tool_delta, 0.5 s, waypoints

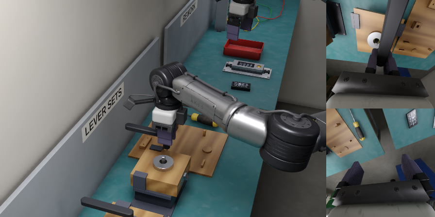R 269 548 1375, 0 100 0, 55 0 84, 94. L 28 675 939, 0 100 0, 32 0 95, 19. Camera 861, 1 53 85, 100 -3 0

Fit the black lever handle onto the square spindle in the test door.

R500500500 L502486500500500500481
